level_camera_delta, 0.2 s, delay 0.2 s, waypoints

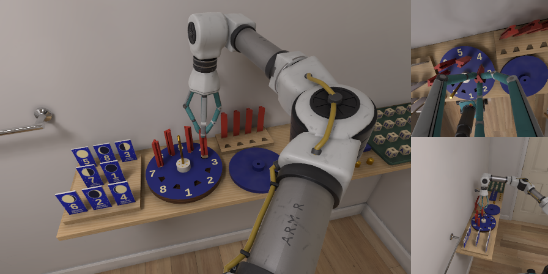R -39 461 584, -10 100 -1, 87 8 -49, 9, tips 0 -12 198, 8 5 199, -9 6 199. Base. Camera 592, -4 64 77, 100 7 0

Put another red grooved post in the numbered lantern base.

R500510500500501500506t499517494i476489489m525483487 B500500500
